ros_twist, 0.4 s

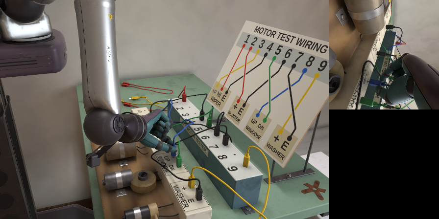R 374 -345 91, 77 -11 -63, 19 98 7, 3, tips 18 35 124, 18 60 125, 6 46 62, -10 43 55, -22 42 51. Base. Camera 148 -930 489, 30 85 -43, 94 -33 0

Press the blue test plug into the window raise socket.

twist: {linear: {x: 0.000, y: 0.002, z: 0.011}, angular: {x: 0.00, y: 0.00, z: 0.00}}
gripper: {position: 0.003}
thumb: {thumb_x: -0.003, thumb_y: -0.005, thumb_z: 0.000}
index: {index_x: -0.003, index_y: -0.001, index_z: 0.000}
middle: {middle_x: 0.000, middle_y: -0.002, middle_z: 0.012}
ring: {ring_x: -0.001, ring_y: -0.003, ring_z: 0.005}
little: {little_x: 0.000, little_y: -0.002, little_z: 0.002}
cmd_vel: {linear: {x: 0.000, y: 0.000}, angular: {z: 0.000}}
